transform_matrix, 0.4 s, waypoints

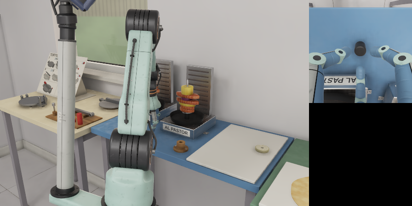R 376 164 58, 0 1 -100, 65 76 1, 39, tips 0 -27 147, 24 13 147, -24 14 147. Base. Camera -677 -420 580, 84 45 -32, 46 -89 -2
matrix: -0.763 0.646 0.004 0.376 0.646 0.763 0.008 0.164 0.002 0.009 -1.000 0.058; gripper: 0.039; thumb: 0.000 -0.027 0.147; index: 0.024 0.013 0.147; middle: -0.024 0.014 0.147
base: 0.000 0.000 0.000

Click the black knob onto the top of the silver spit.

matrix: -0.763 0.646 0.005 0.376 0.646 0.763 0.009 0.164 0.002 0.009 -1.000 0.029; gripper: 0.015; thumb: 0.000 -0.014 0.147; index: 0.013 0.007 0.147; middle: -0.013 0.008 0.147
